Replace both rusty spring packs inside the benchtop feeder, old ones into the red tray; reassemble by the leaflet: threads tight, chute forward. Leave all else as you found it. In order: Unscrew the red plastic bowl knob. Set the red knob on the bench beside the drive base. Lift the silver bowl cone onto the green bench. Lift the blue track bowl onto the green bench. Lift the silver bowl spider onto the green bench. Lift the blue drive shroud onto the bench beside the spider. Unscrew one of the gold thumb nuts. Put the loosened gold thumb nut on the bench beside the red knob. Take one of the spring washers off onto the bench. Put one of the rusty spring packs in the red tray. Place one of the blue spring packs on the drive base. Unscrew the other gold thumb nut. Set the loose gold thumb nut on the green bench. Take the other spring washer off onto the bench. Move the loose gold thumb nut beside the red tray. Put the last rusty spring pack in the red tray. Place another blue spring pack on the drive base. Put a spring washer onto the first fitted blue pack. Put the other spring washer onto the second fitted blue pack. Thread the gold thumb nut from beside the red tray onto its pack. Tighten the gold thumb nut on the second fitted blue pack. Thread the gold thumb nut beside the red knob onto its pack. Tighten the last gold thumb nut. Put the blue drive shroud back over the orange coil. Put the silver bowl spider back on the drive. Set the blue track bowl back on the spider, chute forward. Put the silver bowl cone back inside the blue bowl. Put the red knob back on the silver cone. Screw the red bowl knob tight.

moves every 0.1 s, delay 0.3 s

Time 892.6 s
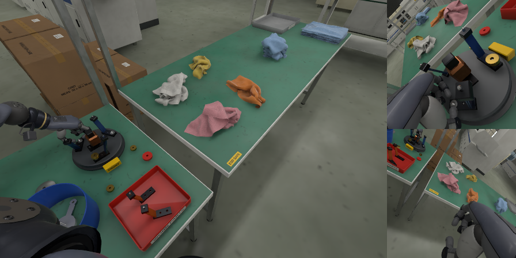C548 R608572285501600500444500583012t517528607i517566607m506544574r490540566l478539559e633546191 L383636361499600500420499439011t518472607i517435608m506456574r490459565l479461559e370547282 E520548

hold
hold
hold
hold
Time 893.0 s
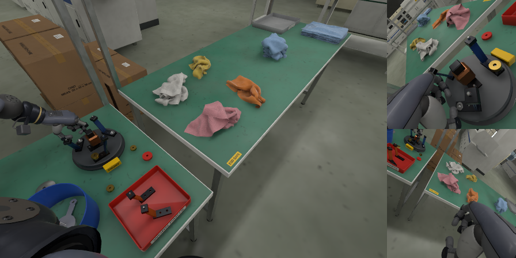C548 R608572285501600500444500583012t517528607i517566607m506544574r490540566l478539559e632546192 L383630361499600500420499440011t518472606i517435608m506456574r490460566l479461559e370544281 E520548

hold
Lt500502505i499496506
Lt500513514i497484514
Lt500527518i497469516
Lt499535512i499466508
Lt499528503
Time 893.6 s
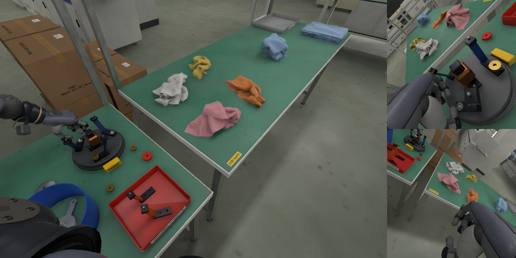C548 R608572285501600500444500583012t517528607i517566607m506544574r490540566l478539559e632546192 L383631361499600500420499440014t518473609i517432612m506456574r490460566l479461559e370544281 E520548

Lt497515498i501490498
hold
hold
Lt500501500
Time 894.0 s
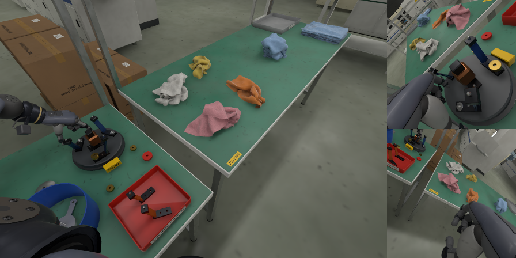C548 R608572285501600500444500583012t517528607i517566607m506544574r490540566l478539559e632546191 L383631361499600500420499440068t517509624i515396624m506456574r490460566l479461559e370544281 E520548

hold
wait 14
L501486498t500498501i500503501
L504471495500501499500t500495501i500506502
L511463488499504498500i500505502
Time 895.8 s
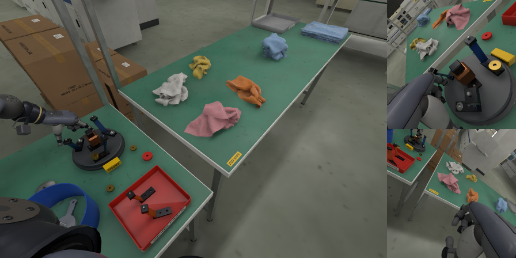C548 R608572285501600500444500583012t517528607i517566607m506544574r490540566l478539559e632546191 L383631361499600500420499440072t515512623i515394623m506456574r490460566l479461559e370544281 E520548

L519464479497507497500t500493501i500508501e499474486
L526473471495509497500t500493500e500475486
L532487465493511496500t500490500i500508500e501480489
L534500463493512496500t500488500i500511500
